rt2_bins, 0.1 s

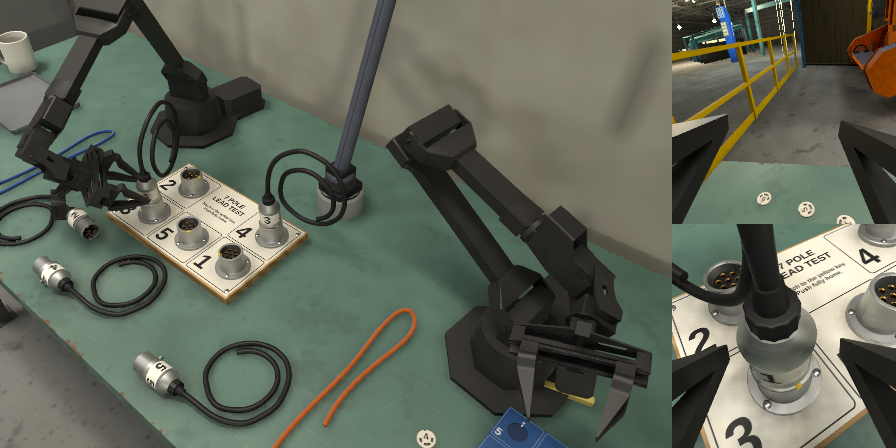R 327 -223 85, -71 28 -64, 37 93 -1, 66. L 249 609 230, 93 37 -6, 35 -91 -21, 66. Camera 633 660 794, -50 -53 -68, -73 68 1

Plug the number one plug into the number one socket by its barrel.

0 126 129 126 128 128 128 0 128 128 128 128 128 128 0
